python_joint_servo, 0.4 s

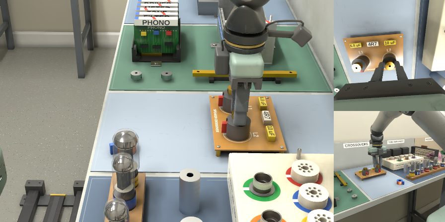R joints -56 45 -62 92 42 69 165, 563 152 64, 0 0 -100, 1 -100 0, 31. Torso joints 446. Camera 457 -603 531, -2 85 -53, 100 2 0
arm.servo_j([-0.983, 0.779, -1.078, 1.614, 0.726, 1.201, 2.875])
arm.gripper.move(0.031)
torso.move(0.446)

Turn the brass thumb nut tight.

arm.servo_j([-0.897, 0.690, -0.910, 1.613, 0.585, 1.134, 2.148])
torso.move(0.445)
